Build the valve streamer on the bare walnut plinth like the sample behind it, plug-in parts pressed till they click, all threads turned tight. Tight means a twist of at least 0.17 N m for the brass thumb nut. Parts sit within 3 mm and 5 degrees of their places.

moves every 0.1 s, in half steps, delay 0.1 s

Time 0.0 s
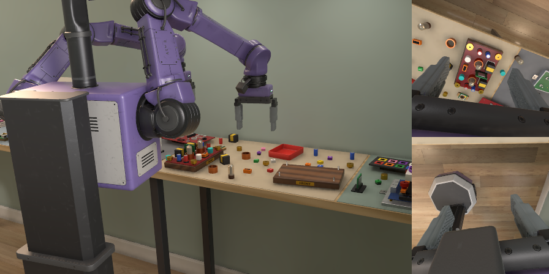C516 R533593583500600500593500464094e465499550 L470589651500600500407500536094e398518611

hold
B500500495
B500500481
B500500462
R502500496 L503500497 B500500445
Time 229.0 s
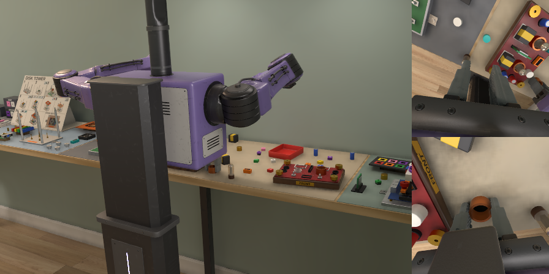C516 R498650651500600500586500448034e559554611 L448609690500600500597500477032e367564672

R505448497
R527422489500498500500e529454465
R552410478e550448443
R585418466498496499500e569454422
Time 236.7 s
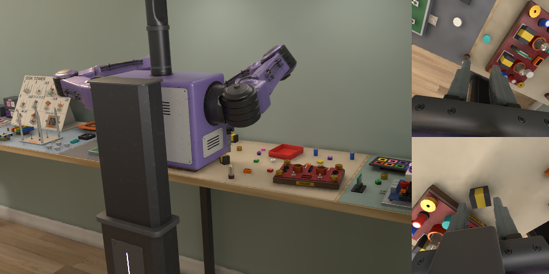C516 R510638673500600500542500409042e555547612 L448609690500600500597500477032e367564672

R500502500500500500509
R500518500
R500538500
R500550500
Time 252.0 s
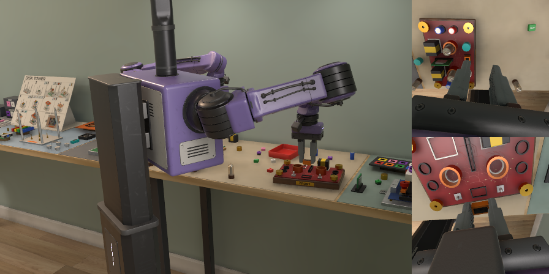C516 R576631608500600500591500459027e575551528 L504609681500600500576500435032e424563702

hold
hold
R500520502
R499538504500498500500
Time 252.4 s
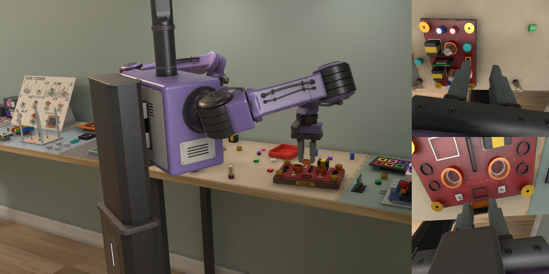C516 R576631608500600500591500459027e575551528 L504609681500600500576500435032e423563702

R499552504
R502552502
R500538500
hold
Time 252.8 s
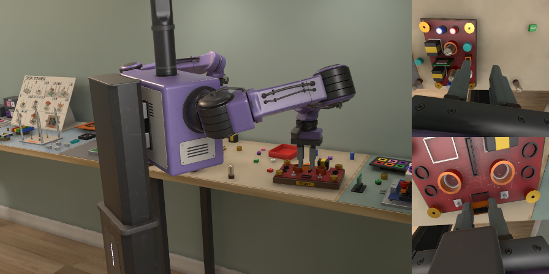C516 R576638609500600500592500460027e576554530 L504609681500600500576500435032e423563702

hold
hold
hold
R500502500
R500504500
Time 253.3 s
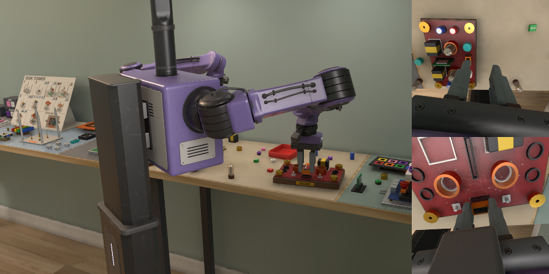C516 R576640608500600500592500460027e576554530 L504609681500600500576500435032e423563702

R500508500
R500510500
R500512500e502514500
R500514500
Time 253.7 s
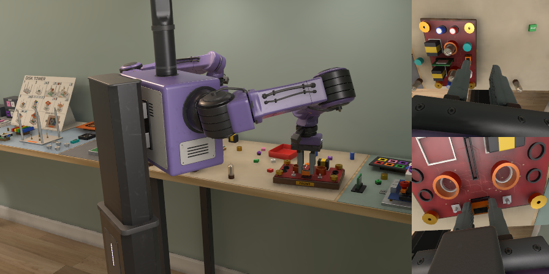C516 R576641608500600500592500460027e576555531 L504609681500600500576500435032e423563702

R500514500
R500516498
R500516498
R500518500
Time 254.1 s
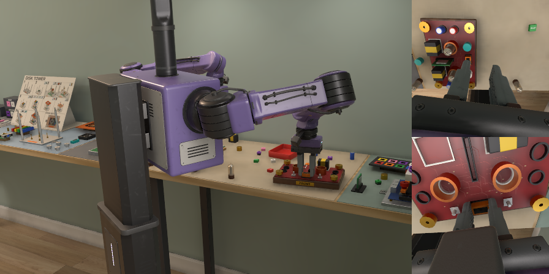C516 R576642608500600500592500460027e576557530 L504609681500600500576500435032e423563702

R500522500
R500526500
R500532500
R502502500
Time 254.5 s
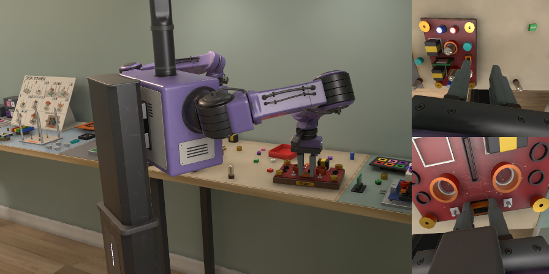C516 R576643608501600500592500460027e576557531 L504608681500600500576500435032e424563702

hold
hold
hold
hold
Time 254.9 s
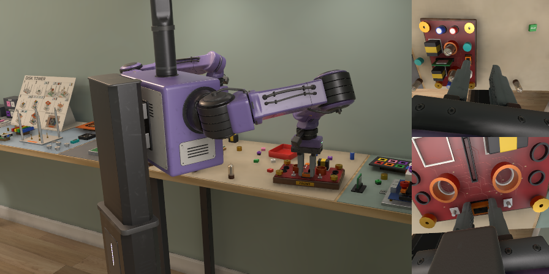C516 R576643608500600500592500460027e576556531 L504609681500600500576500435032e423564702

hold
R500498500
R500496500
hold
hold
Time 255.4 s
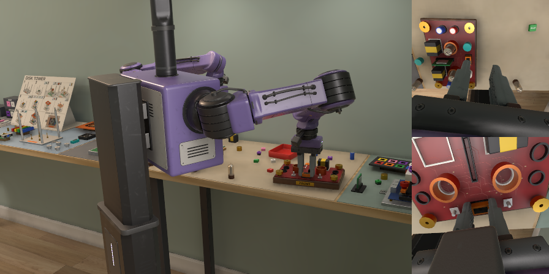C516 R576643608500600500592500460027e576556531 L504609681500600500576500435032e423564702

hold
R500496500500500500510
R500496500500500500508
hold
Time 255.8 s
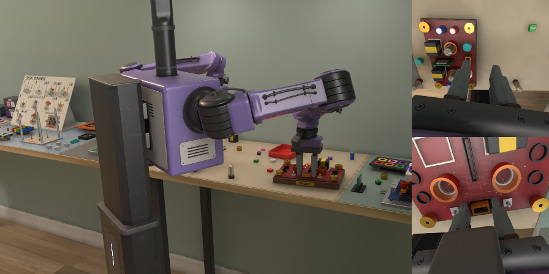C516 R577642609500600500592500460035e576556531 L504609681500600500576500435032e423564702

hold
R498488498
R498466498
R514444493500502500500e498480483
R542434485500504500500
